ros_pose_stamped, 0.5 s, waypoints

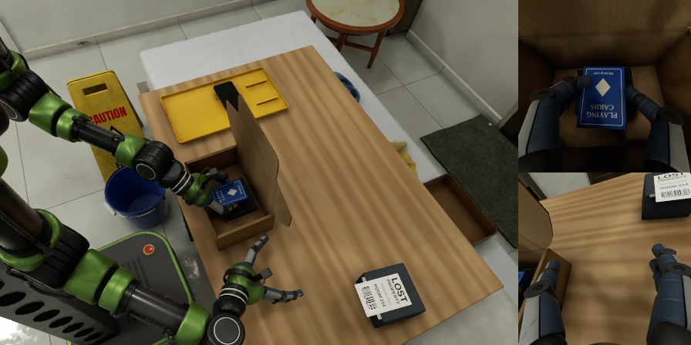R 450 -345 924, 84 11 -53, 2 -99 -17, 126, tips 0 -75 146, 12 74 147, -12 74 147. L 442 -91 883, 74 -4 -67, -14 -98 -11, 52, tips 0 37 145, 12 -25 145, -12 -40 147. Base. Camera 252 -547 1775, 28 45 -85, 88 -47 4
right_pose: {position: {x: 0.4500, y: -0.3449, z: 0.9242}, orientation: {x: -0.875, y: 0.032, z: -0.476, w: 0.079}}
right_gripper: {position: 0.1261}
right_thumb: {thumb_x: 0.0000, thumb_y: -0.0748, thumb_z: 0.1456}
right_index: {index_x: 0.0115, index_y: 0.0736, index_z: 0.1467}
right_middle: {middle_x: -0.0115, middle_y: 0.0736, middle_z: 0.1467}
left_pose: {position: {x: 0.4423, y: -0.0910, z: 0.8833}, orientation: {x: -0.909, y: 0.088, z: -0.407, w: 0.019}}
left_gripper: {position: 0.0524}
left_thumb: {thumb_x: 0.0000, thumb_y: 0.0367, thumb_z: 0.1447}
left_index: {index_x: 0.0115, index_y: -0.0253, index_z: 0.1448}
left_middle: {middle_x: -0.0115, middle_y: -0.0403, middle_z: 0.1468}
base: {forward: 0.0000, left: 0.0000, turn_left: 0.000}

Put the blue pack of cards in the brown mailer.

right_pose: {position: {x: 0.4497, y: -0.3445, z: 0.9241}, orientation: {x: -0.875, y: 0.032, z: -0.477, w: 0.079}}
left_pose: {position: {x: 0.4424, y: -0.0911, z: 0.8706}, orientation: {x: -0.909, y: 0.088, z: -0.407, w: 0.019}}
left_gripper: {position: 0.0560}
left_thumb: {thumb_x: 0.0000, thumb_y: 0.0391, thumb_z: 0.1449}
left_index: {index_x: 0.0115, index_y: -0.0273, index_z: 0.1448}
left_middle: {middle_x: -0.0115, middle_y: -0.0426, middle_z: 0.1469}
base: {forward: 0.0000, left: 0.0002, turn_left: 0.000}
